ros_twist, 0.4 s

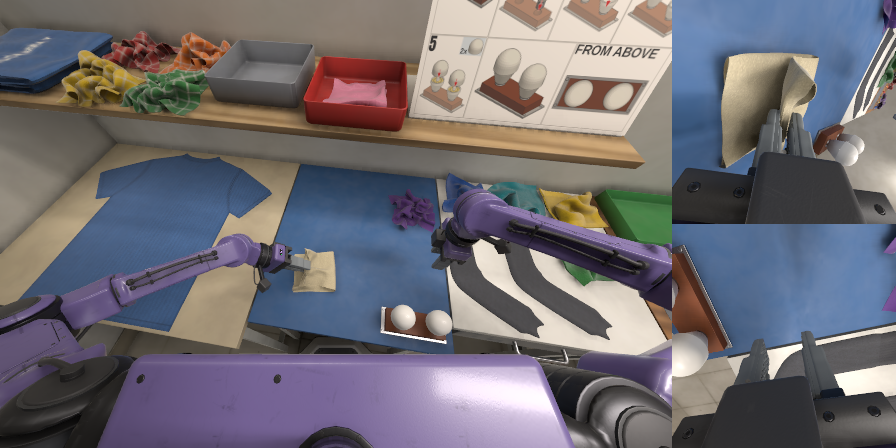R 368 -275 138, 0 0 -100, 98 -20 0, 36. L 382 97 45, 5 -76 -65, 5 -65 76, 10. Base. Head 0 57. Camera 120 0 694, 54 0 -84, 0 -100 0

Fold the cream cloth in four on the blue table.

right_twist: {linear: {x: 0.000, y: 0.000, z: 0.000}, angular: {x: 0.00, y: 0.00, z: 0.00}}
right_gripper: {position: 0.036}
left_twist: {linear: {x: -0.002, y: 0.027, z: -0.029}, angular: {x: -0.18, y: -0.02, z: 0.00}}
left_gripper: {position: 0.007}
cmd_vel: {linear: {x: 0.000, y: 0.000}, angular: {z: 0.000}}
head: {pan: 0.00, tilt: 0.00}
